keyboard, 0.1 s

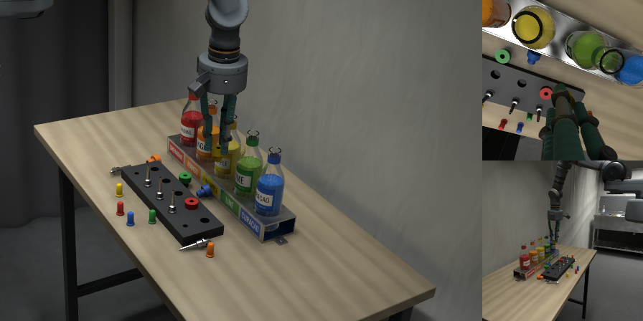R 13 707 1320, 2 100 1, 99 -2 14, 27. Camera 883, 4 49 87, 100 -9 0

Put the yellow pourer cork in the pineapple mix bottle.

> a3 r18 w15 x10
